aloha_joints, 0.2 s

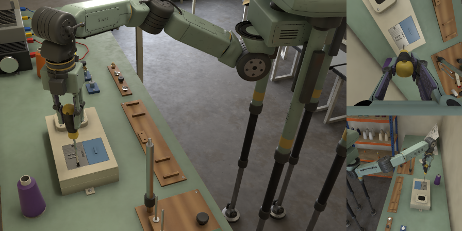R joints 7 118 -95 57 -64 101 158, 786 255 1041, 0 0 -100, -96 27 0, 31. Torso joints 616. Base. Camera 668 1017 1626, -15 -78 -61, -99 16 4
[0.115, 2.062, -1.653, 1.002, -1.112, 1.767, 2.751, 0.26, 0.616, 0.000, 0.000, 0.000]

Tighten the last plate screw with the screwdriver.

[0.114, 2.064, -1.651, 0.997, -1.112, 1.771, 2.741, 0.18, 0.616, 0.000, 0.000, 0.000]
